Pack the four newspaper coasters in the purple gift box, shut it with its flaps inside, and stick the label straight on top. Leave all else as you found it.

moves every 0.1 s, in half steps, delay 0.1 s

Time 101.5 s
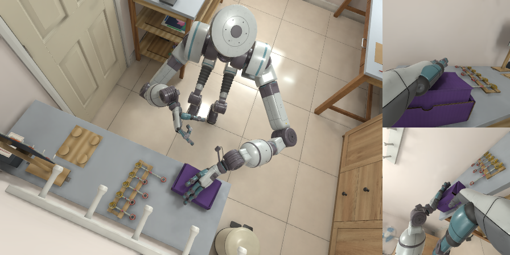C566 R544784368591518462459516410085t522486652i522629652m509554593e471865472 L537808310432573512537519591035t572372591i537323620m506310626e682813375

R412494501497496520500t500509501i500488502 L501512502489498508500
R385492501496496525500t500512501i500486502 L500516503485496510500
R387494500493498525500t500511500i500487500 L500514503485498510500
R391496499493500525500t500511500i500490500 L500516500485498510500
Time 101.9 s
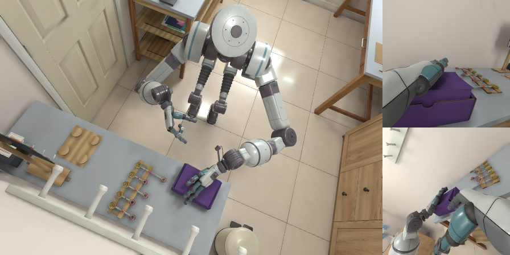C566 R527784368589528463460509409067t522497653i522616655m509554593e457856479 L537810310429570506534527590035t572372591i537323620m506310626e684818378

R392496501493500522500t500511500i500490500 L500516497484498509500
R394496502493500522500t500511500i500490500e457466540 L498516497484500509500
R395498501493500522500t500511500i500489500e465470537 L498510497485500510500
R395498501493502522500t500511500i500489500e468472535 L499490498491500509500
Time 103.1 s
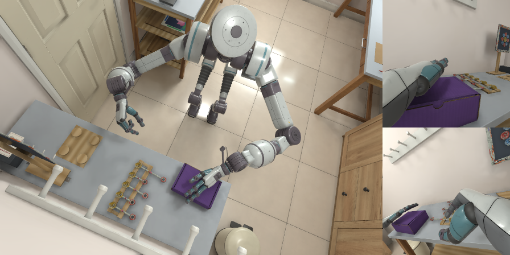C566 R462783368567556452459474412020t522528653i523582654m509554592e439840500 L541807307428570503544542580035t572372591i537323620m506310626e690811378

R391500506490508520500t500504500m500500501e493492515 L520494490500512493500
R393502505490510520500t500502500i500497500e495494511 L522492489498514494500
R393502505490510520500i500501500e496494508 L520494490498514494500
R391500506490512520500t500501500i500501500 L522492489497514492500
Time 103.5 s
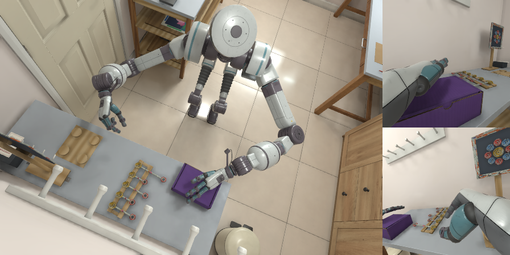C566 R439783368556561444459462417016t522532653i523582655m508554593e438838502 L545805306432573508553540575035t572372591i537323620m506310626e691807377

R391500506490512520500 L523492488497514492500e502480496
R391502506490512520500 L526492489497514492500e501482494
R391502506488512518500 L528492487499514491500
R391504506488514518500 L528492487499514491500
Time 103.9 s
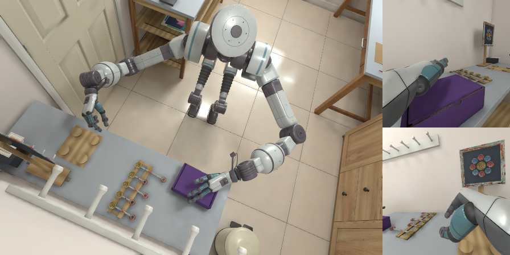C566 R416783369544563436459451423016t522532653i523583655m508554593e437837503 L550804304437577513562539568035t572372591i537323620m506310626e691804376

R391502506488516518500 L530490484496516491500
R393502508491516519500 L534492483497518490500
R393502508491518519500 L540490481496518488500
R391504506490518520500 L547490479496520488500
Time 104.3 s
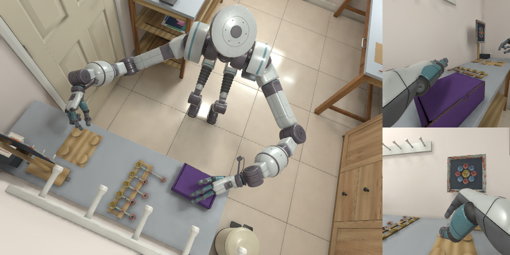C566 R394784370530562428458440431016t522533653i523583655m508554593e436835502 L557802301445581518572536560035t572372591i537323620m506310626e689802375

R391506506488518518500 L550488477496522488500
R391504506490520517500 L553486474495522486500
R393504508490522517500 L554488476497524485500e482466486
R394504507491522519500 L559486475497524485500
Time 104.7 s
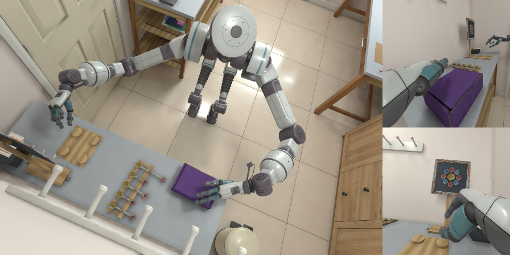C566 R371784370513559421458431442016t522533653i523583655m508554593e436834499 L568800297455586523583531547035t572372591i537323620m506310626e687798372

R394506507491522519500 L562486473495524486500
R393506505490522517500 L563488472495524486500
R396506506492524516500 L565488471496524483500
R400506505492524516500 L565486471496524483500
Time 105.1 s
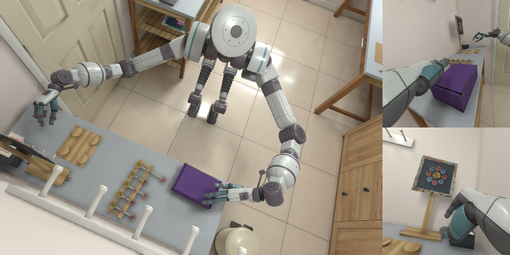C566 R346785372492554416459421454016t522533653i523583655m508554593e435832493 L583798291469591527593523529035t572372591i537323620m506310626e682792369

R405504504494524516500 L567486470496524483500e470448485
R409506503493522515500 L570488470496524483500
R419502504495522513500 L568488471495522486500
R445504502497516510500 L549494480496514488500
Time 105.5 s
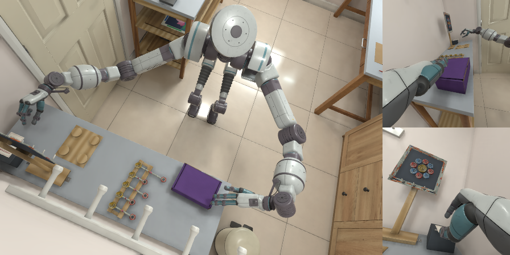C566 R329786372477549416461416462016t522533653i523583655m508554593e435828485 L596795286481594529598516514035t572372591i537323620m506310626e676782366

R473500500 L525498490497508492500
R494498499498504501500 L508500497
hold
R502500499
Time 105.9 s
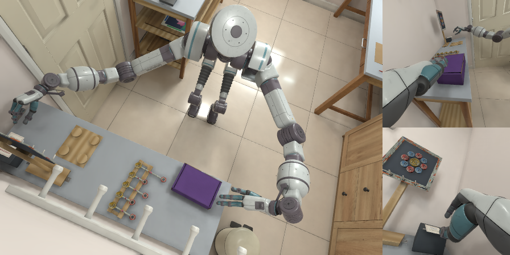C566 R323786373470547417461415465016t522533653i523583655m508554593e435827483 L601794284486595528599512508035t572372591i537323620m506310626e674780365

hold
hold
R492526486
R484550474
R479562461
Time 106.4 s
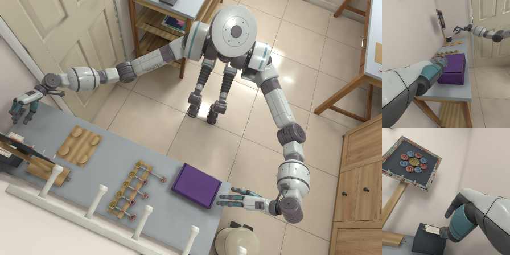C566 R322789371470547417461415465016t522533653i523583655m508554593e436827480 L601794284486595528599512509035t572372591i537323620m506310626e674780365

R479550461t500501500i500498500
R482532461t500502500
R484516464t500505499i501494499m500500498
R484506464t499502500i500498500m500501500
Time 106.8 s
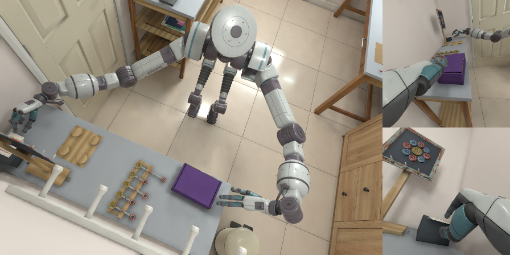C566 R318798363470547417461414466013t522534653i523582655m508554593e437822471 L601795284486595528599512509035t572372591i537323620m506310626e674780365

R487502468i500499500m500500501
R490500480t500504499i500496499m500500499
Rt500501500i500499500m500500501
Rt500502500i500498500m500500499
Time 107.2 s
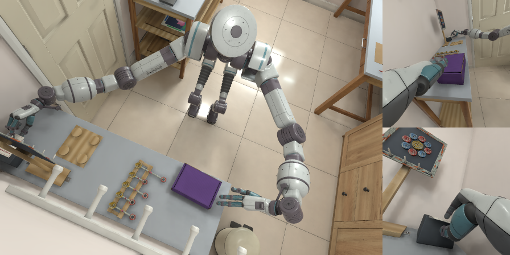C566 R316799358470547417461415465008t522538652i524577654m509554592e436817466 L601795284486595528599512509035t572372591i537323620m506310626e674780365

R500500500t500498501i500502501m500500501
Rt500502500i500498500
Rt500504500i500496500
hold
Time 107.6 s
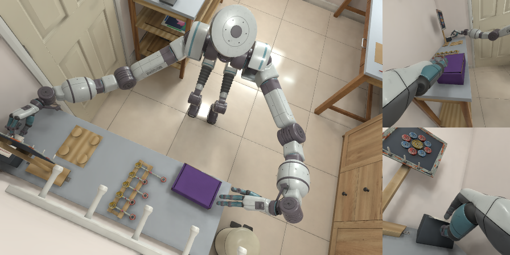C566 R316799358470547417461415465006t522539653i524576655m509554593e437817466 L601795284486595528599512509035t572372591i537323620m506310626e674780365

Rt500504500i501496500
Rt500503500i501496500
Rt500503500i501496500
Rt500503500i500496500
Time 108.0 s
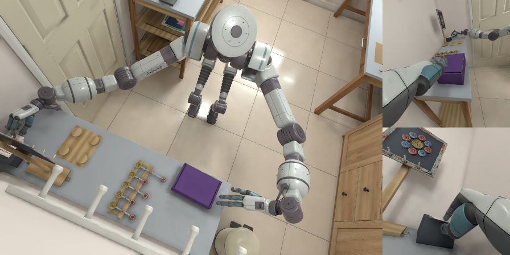C566 R316799358470547417461415465000t522543653i524572655m509554593e437817466 L601795284486595528599512509035t572372591i537323620m506310626e674780365

Rt500504500i500501500
hold
Rt500504500
Rt499504500
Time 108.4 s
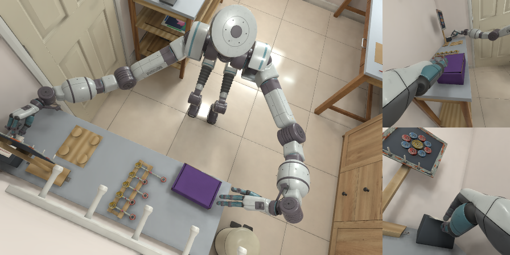C566 R316799358470547417461415465000t522547653i525573655m509554593e437817466 L601795284486595528599512509035t572372591i537323620m506310626e674780365

hold
Rt500499500i500499500
Rt500503498i500494498m500500499
Rt501507497i501490497m500499496
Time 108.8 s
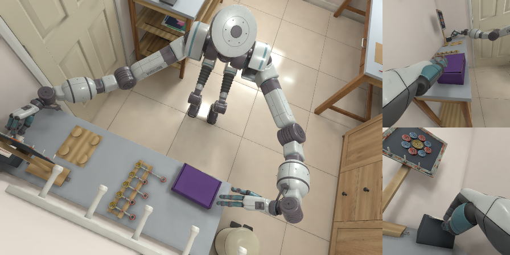C566 R316799358470547417461415465000t521549653i524572655m509554593e437817466 L601795284486595528599512509035t572372591i537323620m506310626e674780365

Rt501510496i502489496
Rt501508498m500500496
Rm500500496
Ri501490497m500500496
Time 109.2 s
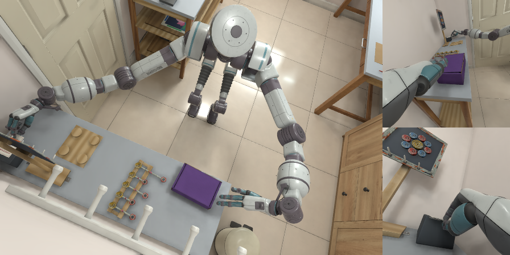C566 R316798358470547417461414466000t522552652i525571654m509554588e437817466 L601795284486595528599512509035t572372591i537323620m506310626e674780365

Rm500500496
Rm500500496
R498492501
R501474504m500500496
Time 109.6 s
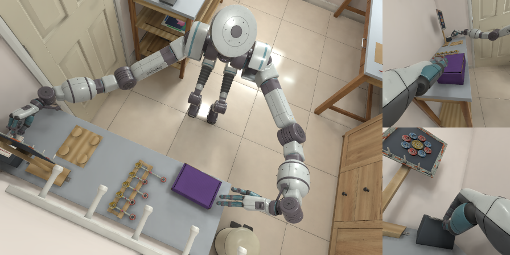C566 R316798358470547417461414466000t521552652i524570654m509554583e436817466 L601795284486595528599512509035t572372591i537323620m506310626e674780365

R504456509
R507442520t501508497m500501497
R511438529m500502498
R516440533t501504499i501496499
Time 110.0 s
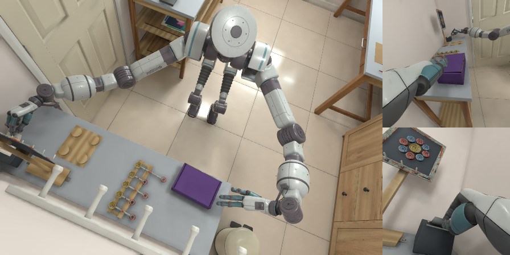C566 R317788361470547417461415466000t522552652i525568654m509555579e435817470 L601794284486595528599512509035t572372591i537323620m506310626e674780365

R524452527
R530460521i501495498
R537470510t500504499i500496499
R542474504t500503499i500497499m500500501
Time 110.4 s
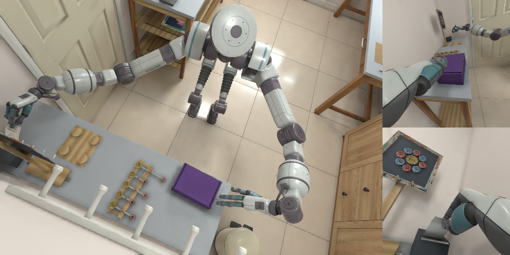C566 R322780365470547417461415465000t522552652i525568654m509556578e434821477 L601795284486595528599512509035t572372591i537323620m506310626e674780365

R548482498
R553488494t501504498i501495498
R555496488500500500500t501506498i501494498
R557498487t501507498i501493498m500500499
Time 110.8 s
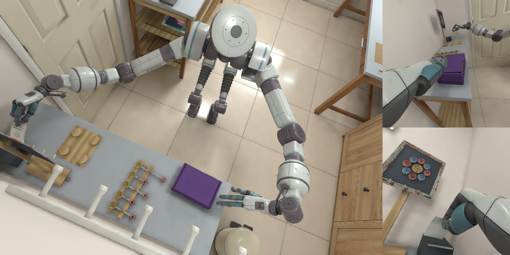C566 R332776365470547417461414466000t521552652i525568654m509556579e435827482 L601795284486595528599512509035t572372591i537323620m506310626e674780365

R559500483500500500500t501508497i501492497
R563498482
R569498480500500500500t501508497
R574500479
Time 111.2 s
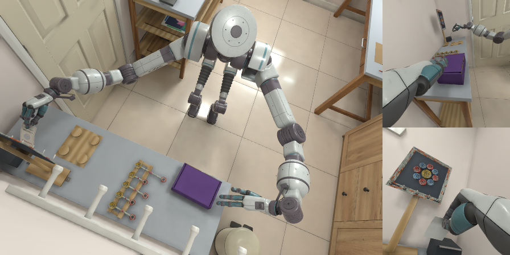C566 R344776362469547417461414466000t521552652i525568654m509556578e439834483 L601795284486595528599512509035t572372591i537323620m506310626e674780365

R575502478500500500500
R580500475
R585500474500502500500e544548466
R593500473e553550460
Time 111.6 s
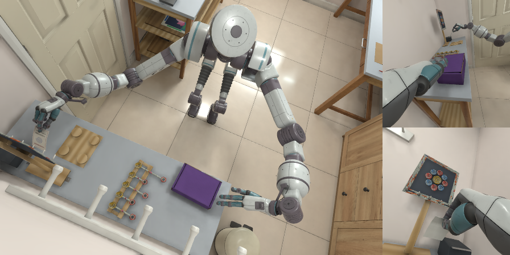C566 R360776358469547418461414466000t521552652i525568654m509556578e446843479 L601795284486595528599512509035t572372591i537323620m506310626e674780365

R601500470e557550457
R606498469e559546455
R610500468500500500500
R612500467
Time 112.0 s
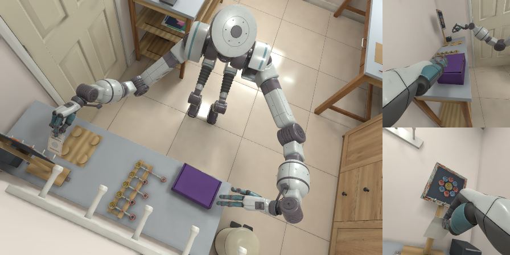C566 R380776352468547418461414466000t521552652i525568654m509556578e459853470 L601795284486595528599512509035t572372591i537323620m506310626e674780365

R613500466500502500500
R613500466
R592500474
R547500486
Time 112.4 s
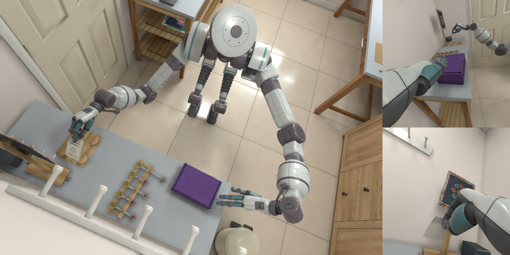C566 R403776346467547418460414467000t521552652i525568654m509556578e472860462 L601795284486595528599512509035t572372591i537323620m506310626e674780365

R510500497
hold
hold
R544500486
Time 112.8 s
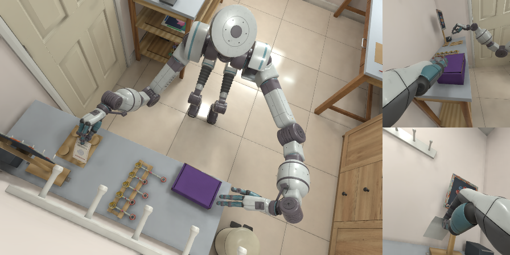C566 R406776345467547418460414467000t521552652i525568654m509556578e473861461 L601794284486595528599512509035t572372591i537323620m506310626e674780365

R589500473
R619500464500502500500
R619498467e591524445
R616498466e571518462
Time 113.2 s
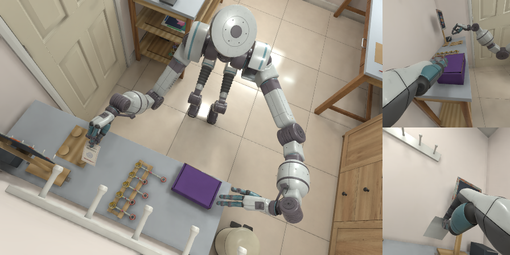C566 R427776340467547418460414467000t521552652i525568654m509556578e487865453 L601795284486595528599512509035t572372591i537323620m506310626e674780365

R613500469e544512483
R612500467500502500500e513506501
R614502468502502499500e498502504
R614500468e493496500
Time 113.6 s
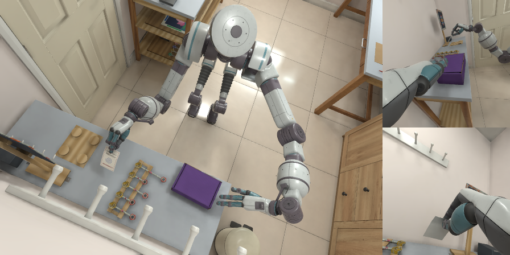C566 R446776334465547419460414468000t521552652i525568654m509556578e492867451 L601794284486595528599512509035t572372591i537323620m506310626e674780365

R614500468500500500500e503494490
R614498468500500500500e502492486
R614500468e499486481
R612500467500500500500e500482476
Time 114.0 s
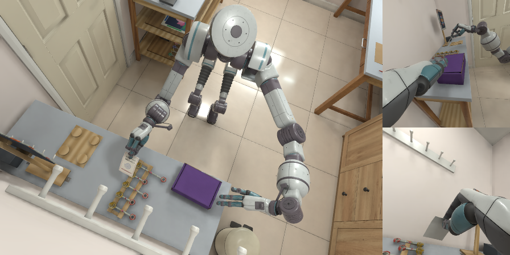C566 R470776328465547419459414468000t521552652i525568654m509556578e493866449 L601795284486595528599512509035t572372591i537323620m506310626e674780365

R613500466e496478471
R614500468500500500500e493472466
R614500468e497468461
R614500468502502499500e499462457
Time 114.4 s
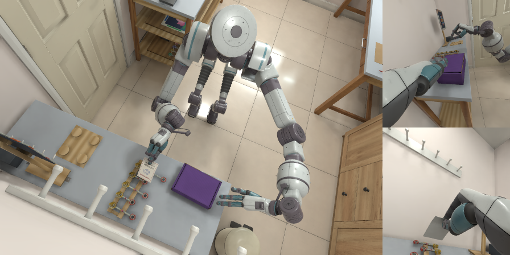C566 R493776322464547419459414469000t521552652i525568654m509556578e493861442 L601795284486595528599512509035t572372591i537323620m506310626e674780365

R614498468e498456450
R612498467e502454447
R610500468e496448446
R606498469500500500500e492436444
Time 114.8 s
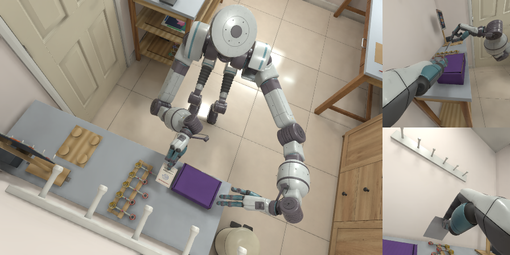C566 R516776316463547420459414469000t521552652i525568654m509556578e493852432 L601795284486595528599512509035t572372591i537323620m506310626e674780365

R601500472e494432443
R596500473e512442445
R592500474502500499500e538464450
R587500474e559480458
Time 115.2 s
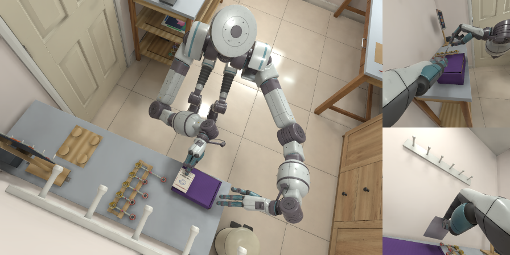C566 R536776310462546420459414470000t521552652i525568654m509556578e496841421 L601795284486595528599512509035t572372591i537323620m506310626e674780365

R580500477e563488465
R556498485
R527498493
R506500498
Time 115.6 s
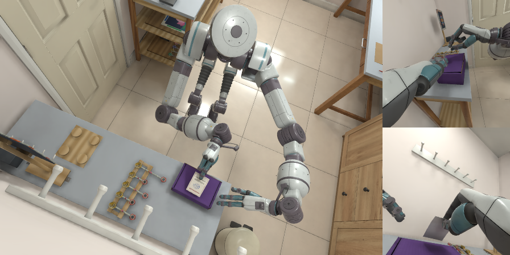C566 R550775307462547420458414469000t521552652i525568654m509556578e505839416 L601795284486595528599512509035t572372591i537323620m506310626e674780365

hold
hold
hold
R501522502500498500500
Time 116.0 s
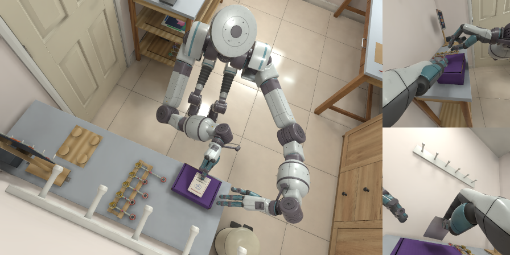C566 R550776306463547420458415469000t521552652i525568654m509556578e505839416 L601795284486595528599512509035t572372591i537323620m506310626e674780365

R502544503
R505552507500498500500e490526524
R507544510500498500500e490520520
R506534515
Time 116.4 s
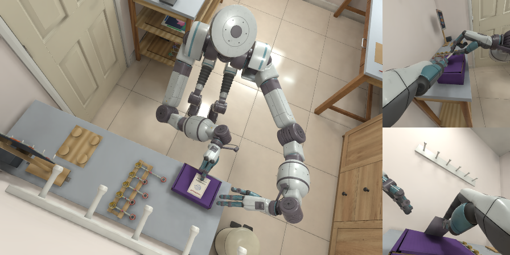C566 R551784308464547420459414469000t521552652i525568654m509556578e504843420 L601795284486595528599512509035t572372591i537323620m506310626e674780365

R507532517
R508526514t502508498
R508522511
R505516507
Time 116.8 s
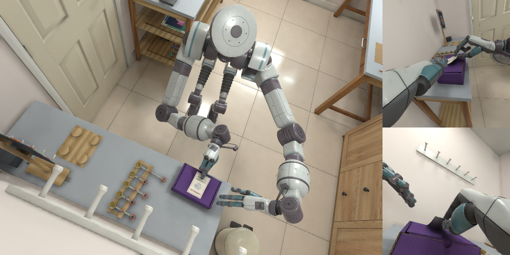C566 R553790311464547419459415468000t522552652i525568654m509556578e504848423 L601795284486595528599512509035t572372591i537323620m506310626e674780365

hold
hold
hold
L468506518
